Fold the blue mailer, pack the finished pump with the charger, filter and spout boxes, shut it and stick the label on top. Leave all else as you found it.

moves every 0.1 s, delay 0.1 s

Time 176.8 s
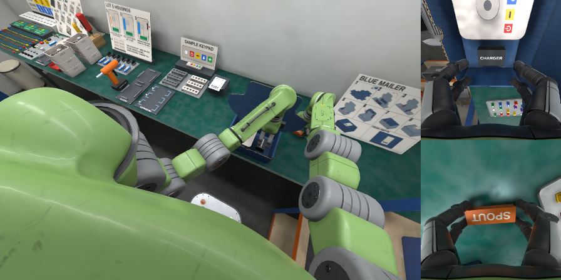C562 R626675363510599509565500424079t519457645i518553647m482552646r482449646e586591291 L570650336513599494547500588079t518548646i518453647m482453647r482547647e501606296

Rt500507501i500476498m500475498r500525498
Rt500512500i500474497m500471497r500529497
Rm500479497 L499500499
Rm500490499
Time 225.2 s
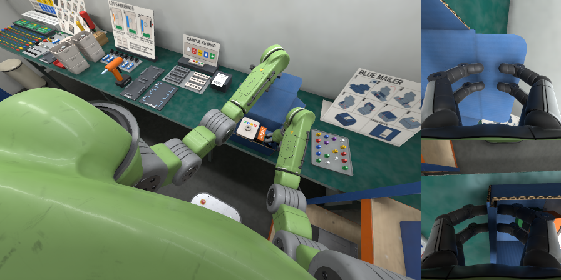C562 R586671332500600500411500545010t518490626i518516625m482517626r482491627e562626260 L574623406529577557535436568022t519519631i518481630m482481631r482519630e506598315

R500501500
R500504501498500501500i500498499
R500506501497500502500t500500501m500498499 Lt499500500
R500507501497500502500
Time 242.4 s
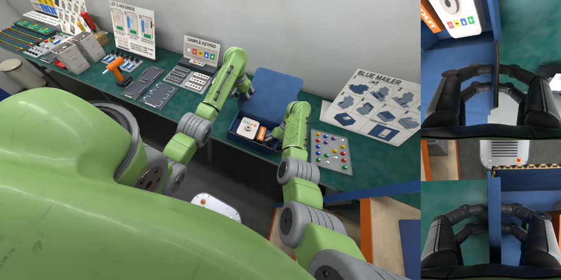C562 R587678333483593468410499544016t518484630i518516631m482516630r482484630e571613281 L546637391535592518425516564000t519513629i518498628m482495630r482510629e488600315

hold
Li500522479
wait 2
R499509495491500502500t501505500i500495500m500497502r500505500
R497506495491500503500m500496501
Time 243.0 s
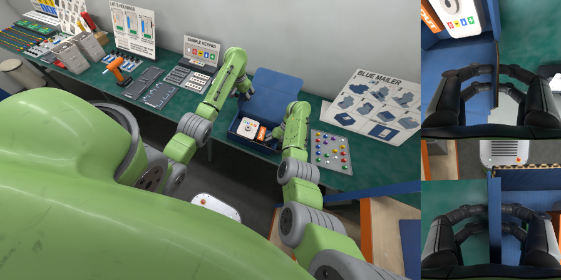C562 R587678333483593469410498544016t518484630i518516631m482516630r482484630e571613281 L546637391535592518425516564000t519513629i518498628m482495630r482511629e488600315

R497506495492500503500i500495500m500500501
Rt500503500i500501499r500505500
Rt500503500r500505500 Lt500489493i500522478
R498507496493500502500t500503500
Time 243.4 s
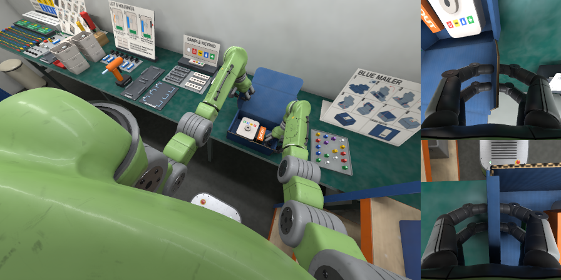C562 R586678332482592466411499545009t519489630i518514632m482514630r482489630e571612281 L545637391535592518424516564000t519512629i518498628m482496630r482511629e488600315

R498508496492500503500t500504500r500499500
R497510495492499503500t500500499i500496498m500497499r500503498
R497512495491499503500t500503497i500490496m500491496r500508495
R497514494490500504500t500507494i500486493m500486493r500514492
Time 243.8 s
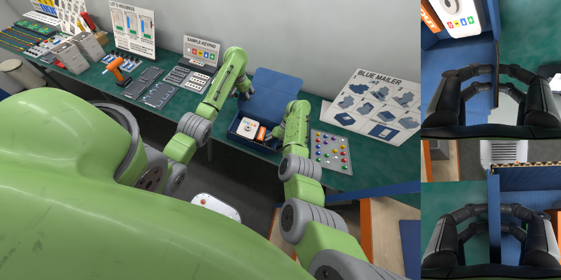C562 R586678333482592465411499545008t519491631i518515630m482515630r482491631e572611283 L545637391535592518424516564000t519513629i518498628m482496630r482511629e488600315

Ri500486492m500487492r500514491 Li500522477r500476485
Rm500488493
hold
hold
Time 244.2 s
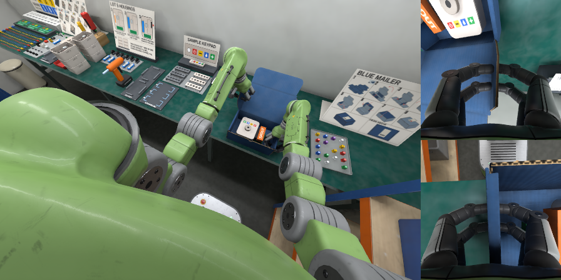C562 R586678334481592466411499546004t519492630i518512630m482512630r482492630e573611284 L546637392535592519424516564000t519513630i518498628m482496630r482511629e488600316

R497507493t500504498i500493497m500494497r500507496 Li500523476
R497501493t500499500i500499500m500499500r500501500
R497498494491498500500i500501500m500501500r500499500
R496496495492496497500t500498499i500501499m500501499r500498499
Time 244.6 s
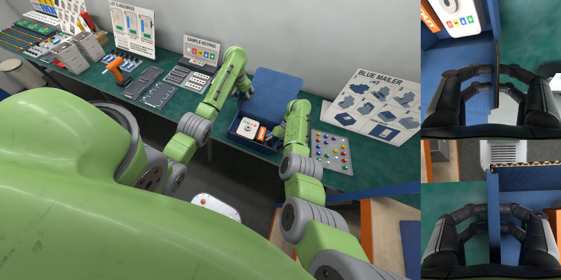C562 R586677332481591463411499545006t519491630i518513631m482513630r482491631e572610283 L545637391535592518424516564000t519513629i518498627m482496630r482511629e487600314

R496493497494496495500t500498500i500501499m500502499r500498500
R496492498497496494500t500497500i500502499m500502499r500497500
R497494498498498496500t500496500i500504500m500504500r500496500
Ri500502500m500502500e499491504 Le500501501
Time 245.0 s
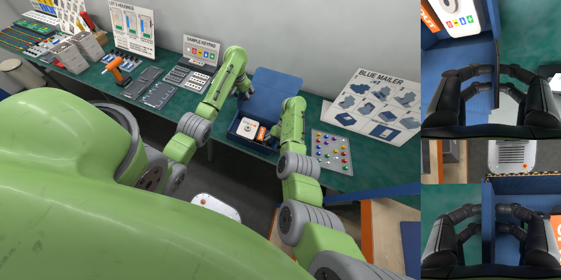C562 R585674331490591459409508541011t519488630i518515630m482515630r482488631e569608282 L545637390534592518424516563000t519513629i518498627m482496630r482511629e487599313

Ri500500499m500502500
R500500499500499500500i500499500
Ri500499500 Lt500489494i500523475r500476486
hold
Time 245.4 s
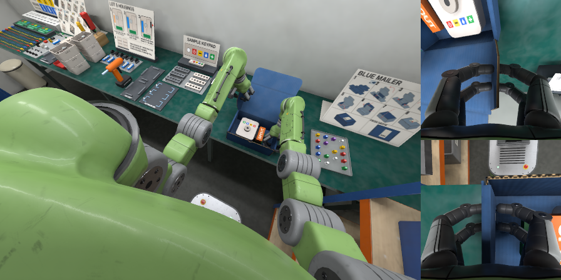C562 R585675331490590458409509540015t519485630i518516630m482517630r482486630e568607283 L545638390534592518424516563000t519513629i518498627m482496630r482511629e487601313

Rt500502501i500498501m500499501r500502500
Rt500504501i500496501m500496501r500505500
Ri500496501
Rt500504500i500495500m500495500r500505500
Rt500504500i500499500m500495500r500502500
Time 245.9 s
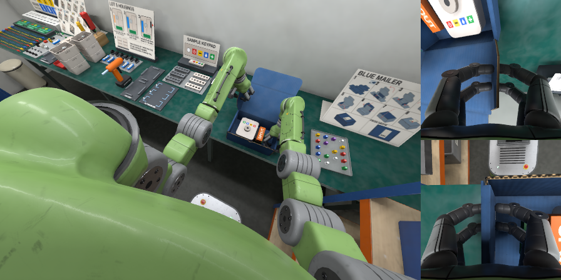C562 R585675330490590458409509540009t519489631i518513631m482514631r482489631e568607283 L545638390534592518424516563000t519513629i518498627m482496630r482511629e487601313

Rt500500499i500498498m500498499r500502499
Rt499502497i500493496m500495497r500506496
Rt499504496i500489494m500491494r500510494
Rt500506496i500488494m500490494r500511494
R499501498499500500500i500489494
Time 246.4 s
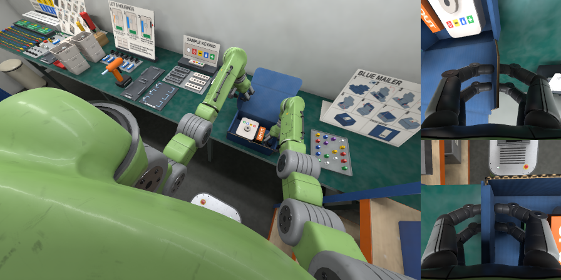C562 R585675330490590458409509540006t518490630i518512630m482512630r482491630e568607283 L545638390534592518424516563000t519513629i518498627m482496630r482511629e487601313

R499504498498500501500 Lt499489494i500523473
R499507497497500501500
R500510497496500501500i500490495m500492496
R500512497496500502500 Lr500477487
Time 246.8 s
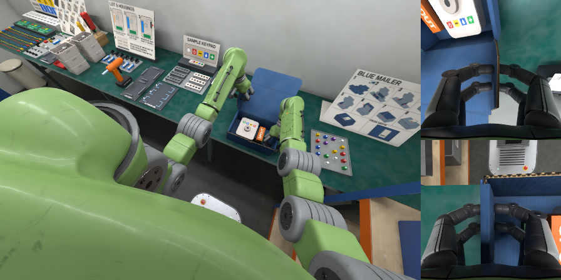C562 R585676331489589456409509541005t519490629i518511630m482512629r482491629e569606286 L545638391535592518424516563000t518513629i518498627m482496630r482511629e487601314

R500514496496500502500
R499515495496499502500
R499516494494499502500
R499516493494500503500
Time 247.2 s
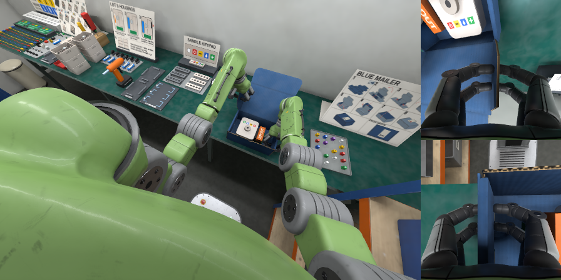C562 R586678333489588455409509540005t519489629i518510629m482511628r482490630e571605290 L545638391535592519424516563000t518513630i518498627m482496630r482511630e488601315

hold
hold
hold
hold
